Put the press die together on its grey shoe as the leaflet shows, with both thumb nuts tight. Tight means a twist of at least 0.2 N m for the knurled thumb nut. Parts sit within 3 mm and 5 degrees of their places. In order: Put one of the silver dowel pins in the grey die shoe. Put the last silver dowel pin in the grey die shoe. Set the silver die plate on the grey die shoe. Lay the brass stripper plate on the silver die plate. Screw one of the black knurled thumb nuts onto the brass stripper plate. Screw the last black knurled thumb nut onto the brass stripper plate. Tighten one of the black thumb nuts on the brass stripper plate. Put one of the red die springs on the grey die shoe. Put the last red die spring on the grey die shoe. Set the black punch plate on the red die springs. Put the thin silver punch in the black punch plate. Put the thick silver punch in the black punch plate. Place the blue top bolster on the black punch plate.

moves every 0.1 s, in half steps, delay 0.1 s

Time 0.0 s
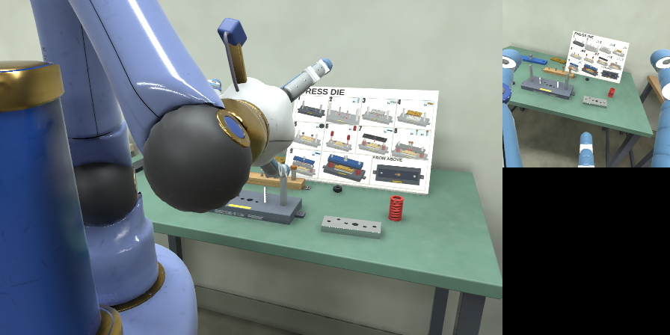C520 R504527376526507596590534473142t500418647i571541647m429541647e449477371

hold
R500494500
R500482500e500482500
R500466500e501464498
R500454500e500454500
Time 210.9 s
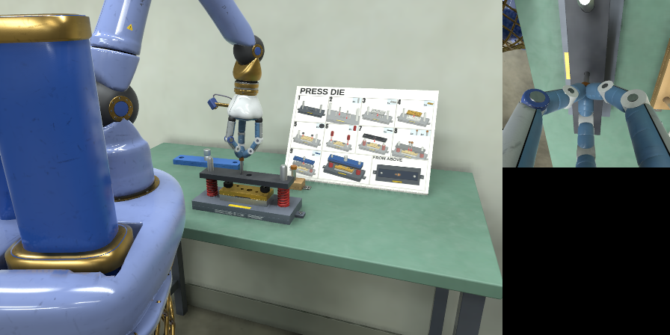C520 R493580496491599495579510560000t500492645i507503644m493503644e453459465

R500510500
R500510500
R500510500
R500510500
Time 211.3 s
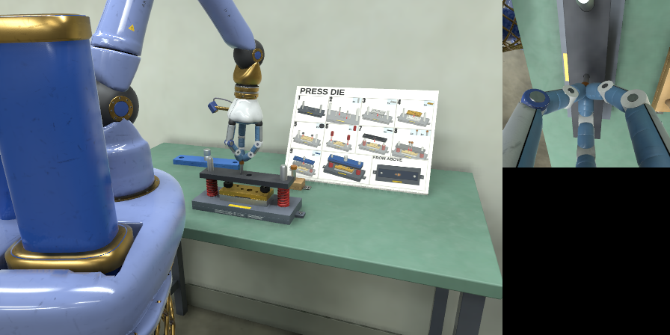C520 R493582496491599495579510560000t500492645i507503644m493503644e454459466

R500512500
R500512500
R500510500
R500510500
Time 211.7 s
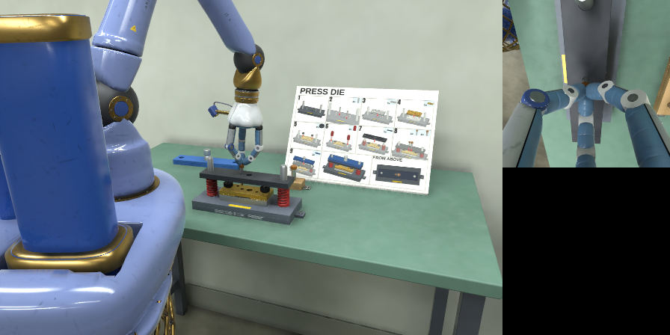C520 R493585496491599495579510560000t500492645i507503644m493503644e456460468

R500510500
R500510500
R500510500
R500510500
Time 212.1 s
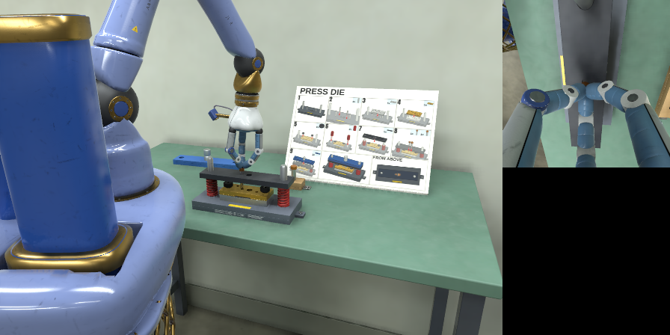C520 R493587496491599495579510560000t500492645i507503644m493503644e457461469

R500510500
hold
Ri494497497m506497497
hold
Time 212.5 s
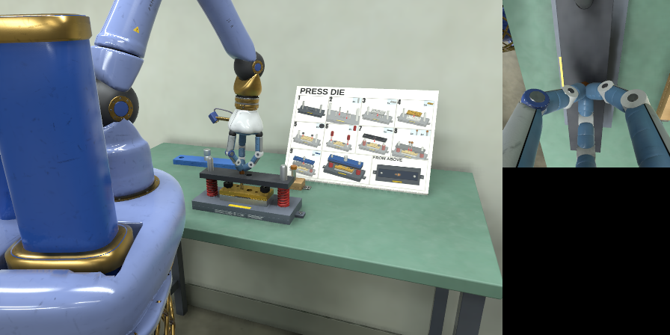C520 R493589496491599495579510560000t500492645i507503645m493503645e458462470

hold
Rt500503498i496498497m504498497
Rt500497500i501501500m499501500
Rt500491501i507505501m492505501
Rt500490502i509506502m490506502
Ri508505502m492505502
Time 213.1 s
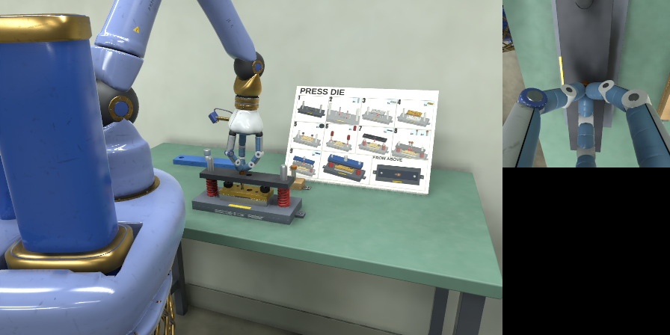C520 R493589496491599495579510560005t500488645i509505645m491505645e458462470

hold
hold
hold
R505478503501500498500t500494500i505503500m495503500
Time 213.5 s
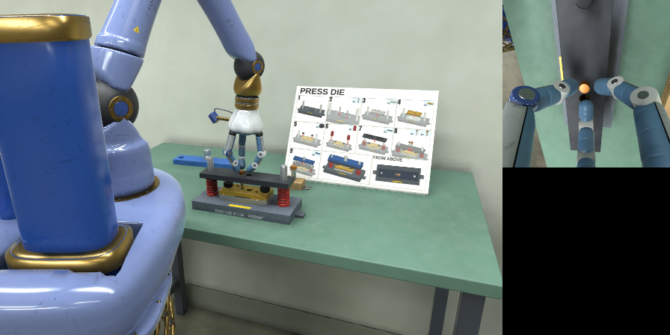C520 R493589496491599495579510560021t500481647i516509646m484509646e458462470

R515458513506500495500t500490500i509505500m491505500
R541462536515500481500
R568478559520500470500
R583494574518500474500
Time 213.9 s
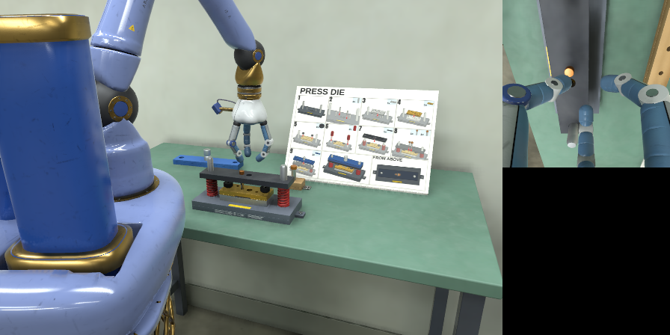C520 R501582504503600505579495561040t500472647i524514646m476514646e455460467

R587508577513500482500
R589520579502500494500
R587530577493500503500
R579538569488500511500
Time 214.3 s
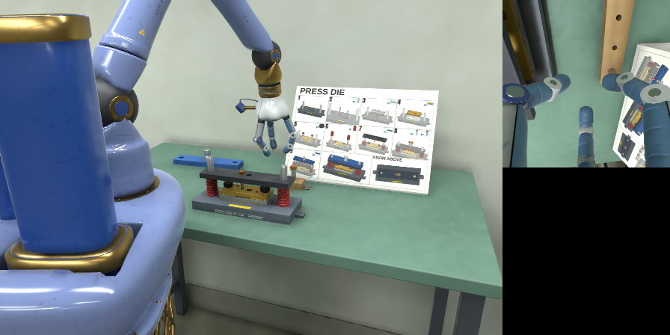C520 R517584518508599507579489560041t500471647i525514647m475514646e462465475

R567544558486500513500
R543544537492500509500
R519538518497500505500
R507522505
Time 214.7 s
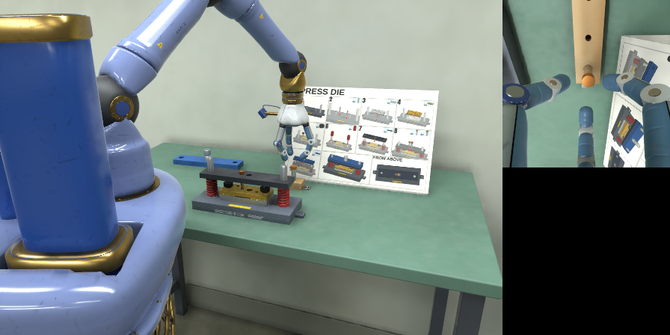C520 R529593528500600499580500561041t500471647i525514647m475514646e475481488

hold
hold
hold
R500514500498498499500t500506500i495497500m505497500
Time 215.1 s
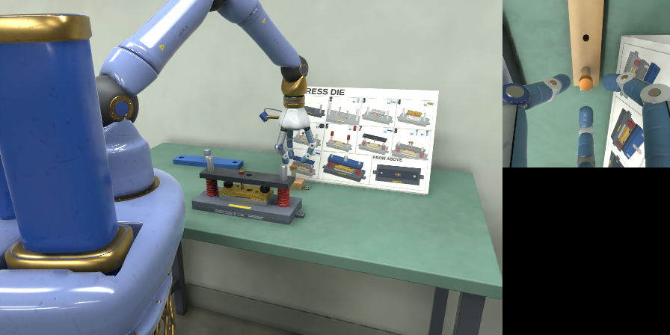C520 R529595529500600499580500561041t500471647i525514647m475514646e477484489

R501528498t500511500i490495500m510495500
R501528498t500512500i490494500m510494500
R501522498t500503499i497498499m503498499
R500512500t500505498i494496497m506496497
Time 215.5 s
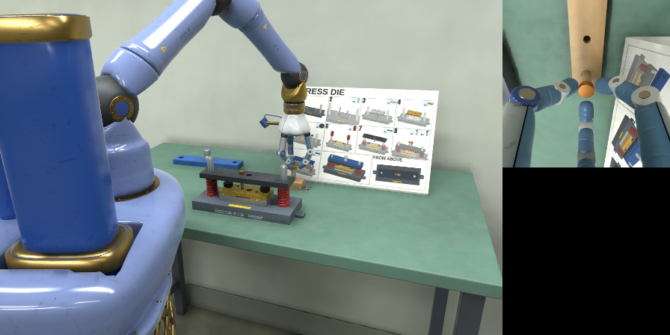C520 R529600528500600498579501561021t500482647i516510647m483510647e478486491

Rt500503500i498499500m502499500
Ri498499501m502499501
Rt500499500i501500500m499501500
Rt500504497i494496496m506497496
